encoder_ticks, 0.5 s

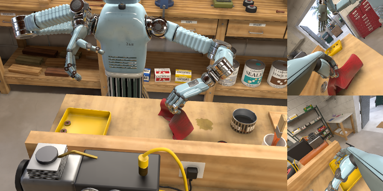R joints 93 69 -41 130 -109 94 -25, 517 -67 291, 36 82 -45, 72 -55 -42, 108, tips 16 23 126, 25 155 127, 7 155 127, -11 156 122, -28 156 103. L joints 41 76 -14 86 120 -81 -63, 514 288 93, 8 1 -100, -24 97 -1, 0, tips 17 -84 124, 24 -99 127, 7 -98 127, -11 -96 122, -28 -98 106. Torso joints 336. Camera 1518 211 935, -79 -5 -62, -8 100 1
3104,2833,1586,3530,806,3113,1769,108,16,23,126,25,155,127,7,155,127,-11,156,122,-28,156,103,2514,2913,1892,3029,3416,1130,1330,0,17,-84,124,24,-99,127,7,-98,127,-11,-96,122,-28,-98,106,336

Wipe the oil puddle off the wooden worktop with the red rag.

3101,2833,1584,3532,803,3112,1770,108,16,23,126,25,155,127,7,155,127,-11,156,122,-28,156,103,2183,2991,2055,3216,3361,1468,1370,0,18,-94,119,23,-90,124,7,-95,126,-11,-96,122,-28,-98,106,338
